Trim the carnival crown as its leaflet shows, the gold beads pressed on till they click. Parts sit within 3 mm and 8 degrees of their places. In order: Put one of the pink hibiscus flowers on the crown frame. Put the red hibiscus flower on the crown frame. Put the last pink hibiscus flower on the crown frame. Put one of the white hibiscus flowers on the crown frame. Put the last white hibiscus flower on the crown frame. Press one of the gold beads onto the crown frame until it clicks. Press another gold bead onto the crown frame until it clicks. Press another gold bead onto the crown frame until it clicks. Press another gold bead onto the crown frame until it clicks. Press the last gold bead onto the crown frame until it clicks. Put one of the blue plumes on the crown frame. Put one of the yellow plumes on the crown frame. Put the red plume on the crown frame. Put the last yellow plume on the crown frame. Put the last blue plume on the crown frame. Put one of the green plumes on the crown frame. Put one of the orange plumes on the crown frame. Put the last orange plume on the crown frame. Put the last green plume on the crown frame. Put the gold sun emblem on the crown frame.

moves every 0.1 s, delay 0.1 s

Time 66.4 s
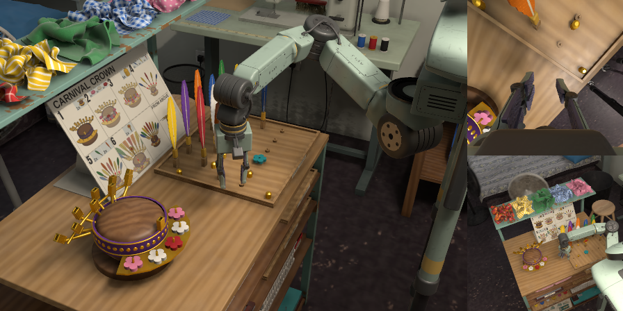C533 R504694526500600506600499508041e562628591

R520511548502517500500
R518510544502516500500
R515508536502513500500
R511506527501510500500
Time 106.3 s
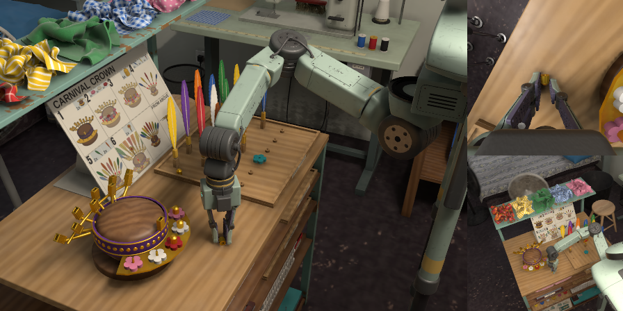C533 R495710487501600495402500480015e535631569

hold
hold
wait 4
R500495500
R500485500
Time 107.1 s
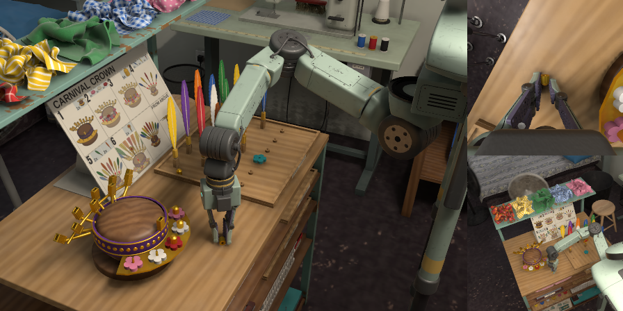C533 R495710487501600495402500480014e535630569

R499477499501500501500
R497474497502498502500
R494473493503496505500
R491471490505494509500e497491491
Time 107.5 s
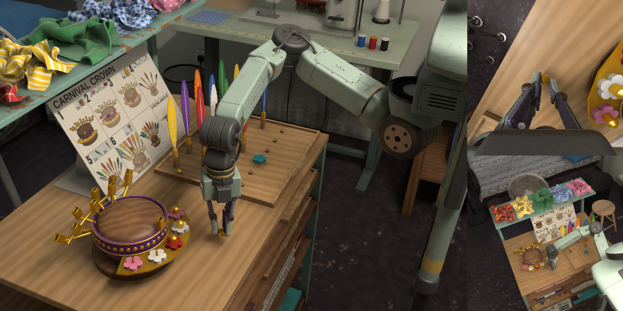C533 R495701486499600496403498478014e536624567

R490470488506493511500e492502490
R489471488507492512500e490505489
R488474488507492512500e490500485
R488477487508492512500e490499484
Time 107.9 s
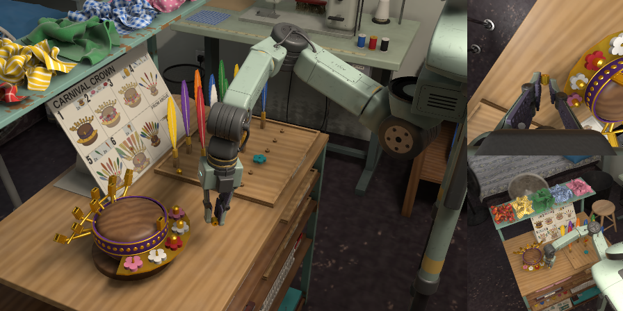C533 R490689482483599504407485467014e533625563

R488481488508493512500e491496482
R488485488509493512500e491496482
R489488489509492512500e490500482
R490491488509492511500e491500483
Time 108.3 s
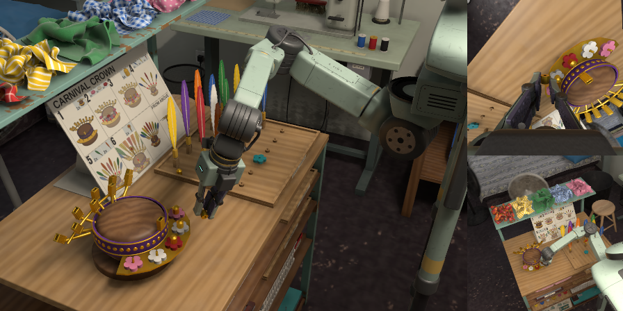C533 R485681476466593513414475455014e529624555

R490494488509493511500e493495481
R489496489510494511500
R490498490510494511500
R490499490510493511500e494496481
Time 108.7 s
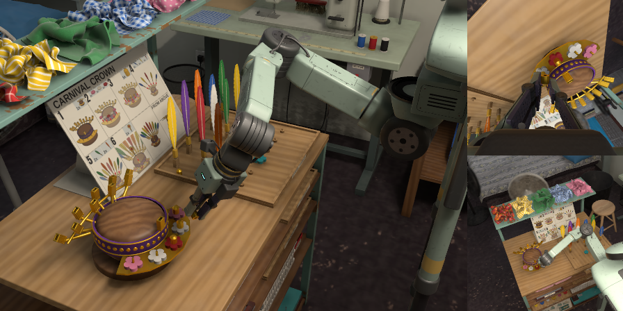C533 R481679472450584521424469443014e526621547

R490500489510493511500e491505482
R490500489510494510500e491506481
R491499489511494510500e493501478
R491497490512495510500
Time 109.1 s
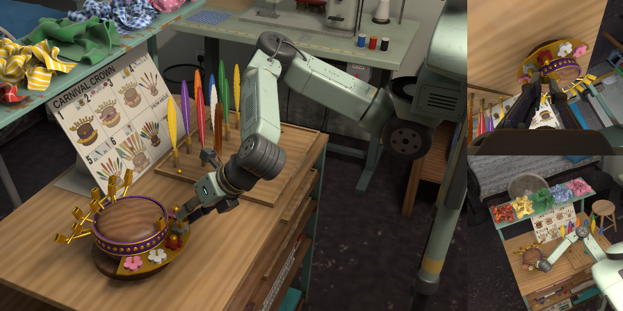C533 R477679467436572527434468432014e523622539

R491497490512495510500
R491496489512495510500
R491496490512495510500
R491495490512495510500
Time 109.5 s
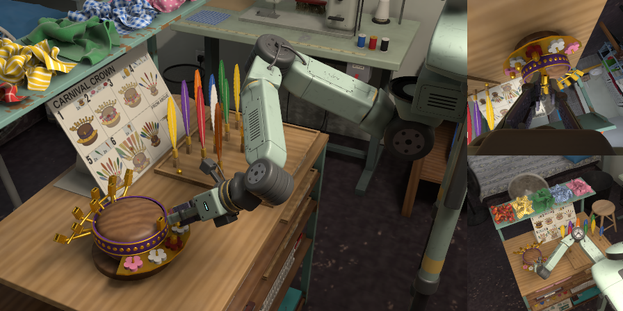C533 R473677463425557533444472422014e522619529

R491496491512496509500
R492497491512496509500
R493500491513496509500
R493503492513497509500
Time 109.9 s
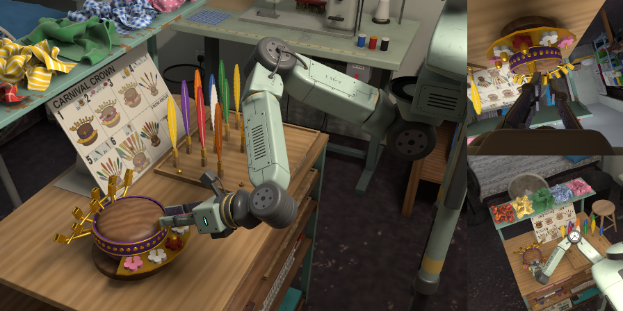C533 R469676459416540537452480414014e522618519

R493506493513498509500
R493510494513498509500
R494515496513498509500
R494521497513499508500
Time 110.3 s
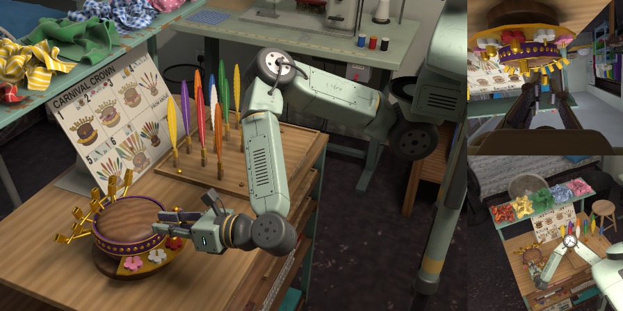C533 R466679456411521540457491410014e520622509

R496524497511499507500e497516475
R498523498508499505500e499512477
R499517499504500503500e500507486
Re499506495
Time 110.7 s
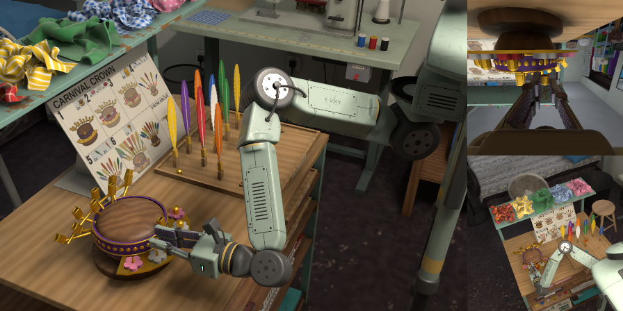C533 R465688455409507541459500409014e519627500

hold
R500500500
hold
hold
hold
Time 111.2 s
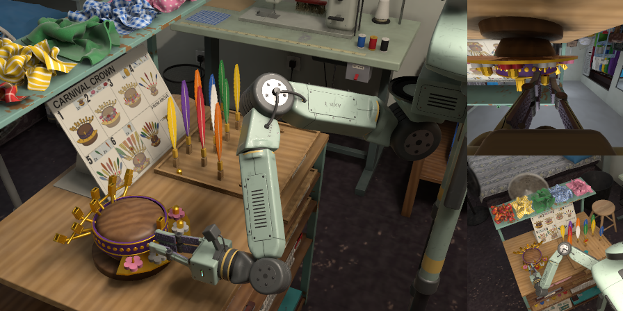C533 R465689455409507542458500409014e519628500

R501501501
R502503500
R501505500
R501505500
R500504500
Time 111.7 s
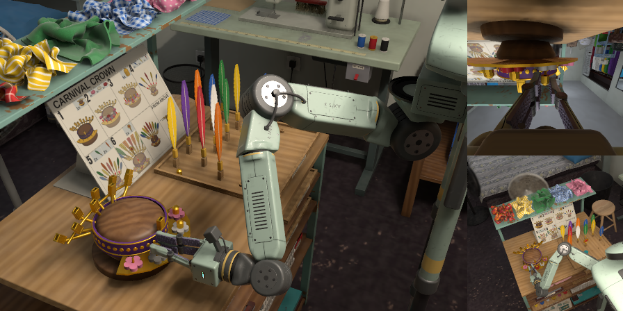C533 R465691456409507542458500409014e519629500

R500504500
R500504500
hold
hold
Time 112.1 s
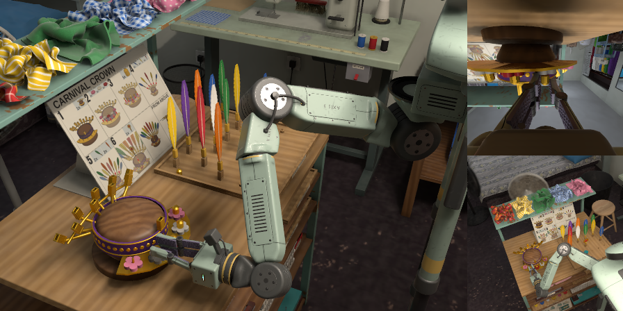C533 R465692455409507542458500409014e519630499

hold
R500500500500500500510
R500500500500500500509
hold
hold
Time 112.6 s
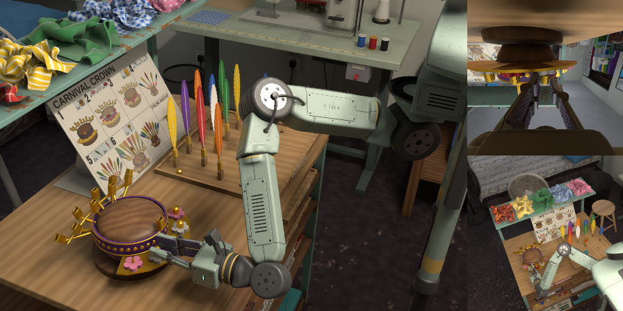C533 R465692455409507542458500409023e519630499

hold
hold
R500495500
R500486500500500499500
R499477499497500496500
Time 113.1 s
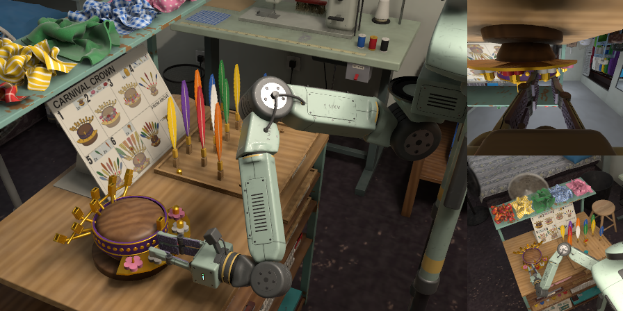C533 R465690455409507542458500409023e519629500

R498471497494500492500
R497472496491501488500
R497478496489501486500
R497486497488501485500e505484520
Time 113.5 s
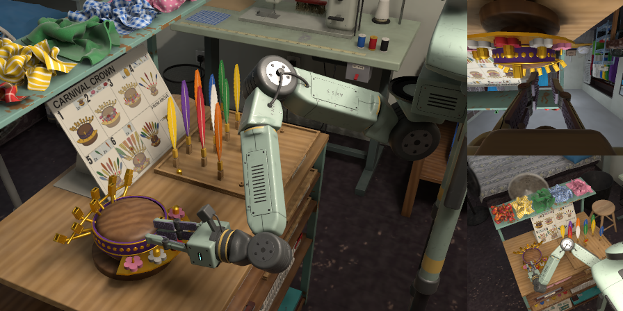C533 R464679454412526540457495410023e521619508

R498493498489502485500e502493520
R499496498489502485500e497505522
R500501499489502484500e494513523
R500502500489502485500
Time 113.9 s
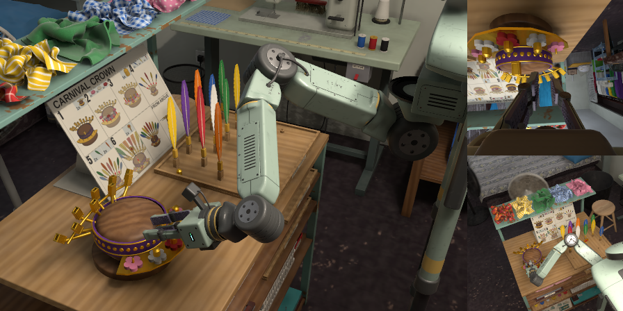C533 R464677453422551537453491412023e521620517

R500504500489502485500
R500504500489502485500
R500504500489503484500
R500503500489504484500
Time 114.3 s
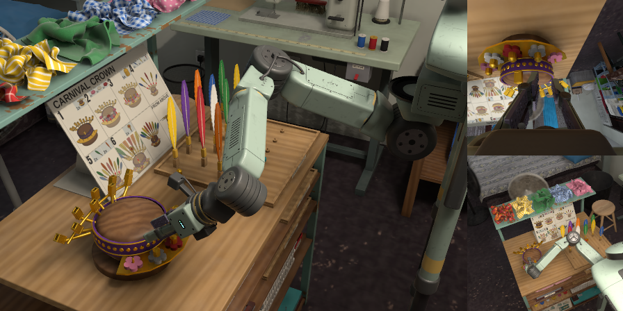C533 R464679453437572529448489416023e520623523

R501503500490503484500
R500503501490503485500
R500503501490504484500
R500503500490504484500
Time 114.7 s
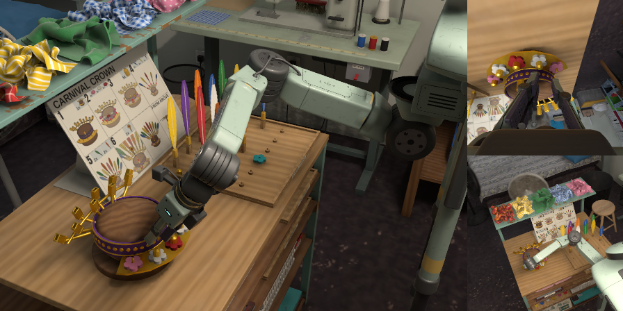C533 R464680453457588521441489420023e519627527

R500503500490504484500
R499505501490504485500e498508503
R498508503491504484500e498509502
R497509505492504484500
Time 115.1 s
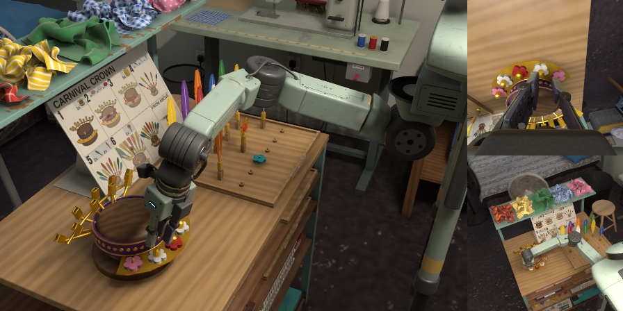C533 R464682454479597510434493425023e518632528

R496511507492504485500
R496511507493503487500
R496509506495502491500
R498505503498501495500
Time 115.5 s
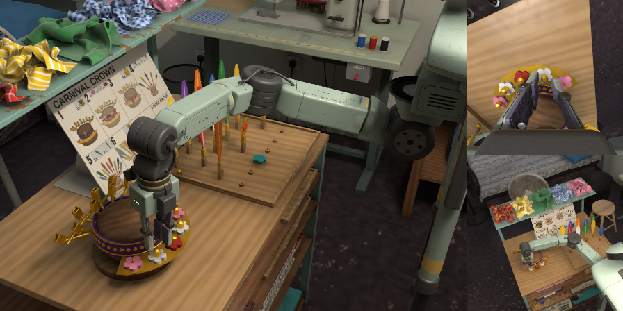C533 R462686456498600500430499428023e516638529

R499502502
R500501501500500499500
hold
R500500500
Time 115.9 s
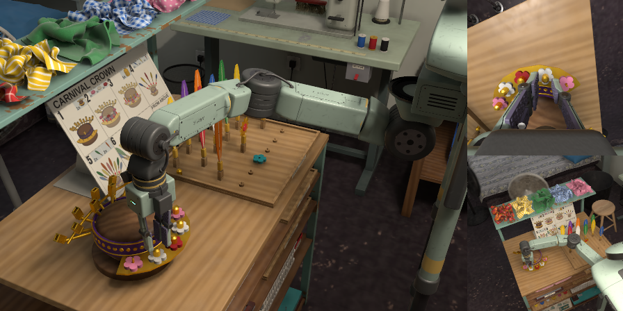C533 R462687457500600500430500429023e516638528

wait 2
R500506500
R500512500500501500500
R500514500
R500511500
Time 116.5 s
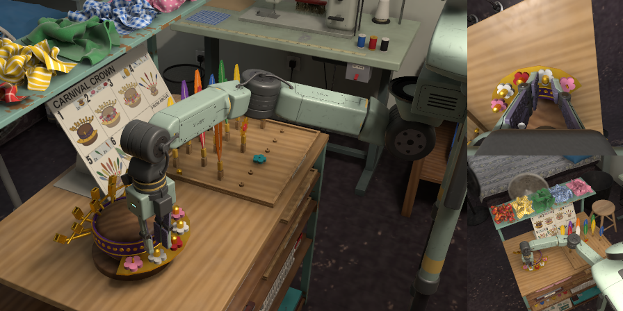C533 R462690457500600500429500429023e516640529

R500506500
hold
hold
R500500500500500500477
hold
